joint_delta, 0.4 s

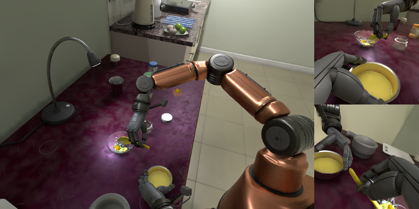R joints 69 62 69 88 -24 62 -49, 459 -260 80, -29 42 -86, 63 76 16, 1, tips 13 32 104, 17 46 106, 4 45 105, -10 43 103. L joints -5 57 10 115 -66 -32 66, 407 -147 34, -38 -72 -57, -88 47 0, 81, tips 13 12 102, 20 -90 104, 4 -84 106, -10 -81 102. Torso joints 7. Camera 480 164 634, -10 -76 -65, -99 7 8

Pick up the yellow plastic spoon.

R482461485520483484531499t503529485i499483492m500492496r501496498 L500501500499497504504491t499489503i497515504m501503500r500500501
